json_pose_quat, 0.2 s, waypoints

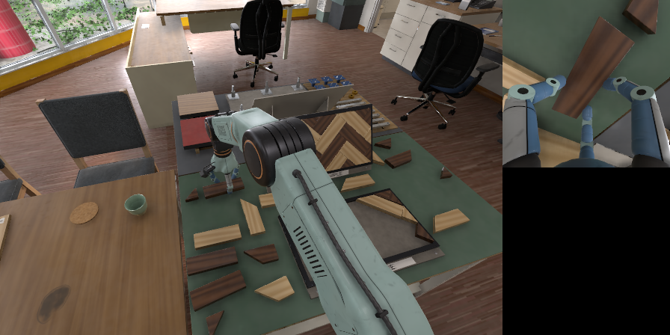R 624 122 40, -4 0 -100, 100 5 -4, 60, tips 0 -43 146, 30 19 146, -30 19 146. Base. Camera 49 188 722, 66 -19 -72, -27 -96 0
{"arm": {"position": [0.624, 0.122, 0.040], "rotation": [0.014, -0.690, -0.724, 0.015], "gripper": 0.060, "thumb": [0.000, -0.043, 0.146], "index": [0.030, 0.019, 0.146], "middle": [-0.030, 0.019, 0.146]}, "base": [0.000, 0.000, 0.000]}

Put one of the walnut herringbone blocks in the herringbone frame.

{"arm": {"position": [0.598, 0.110, 0.073], "rotation": [0.019, -0.760, -0.649, 0.015], "gripper": 0.045, "thumb": [0.000, -0.038, 0.145], "index": [0.029, 0.016, 0.145], "middle": [-0.028, 0.015, 0.145]}}
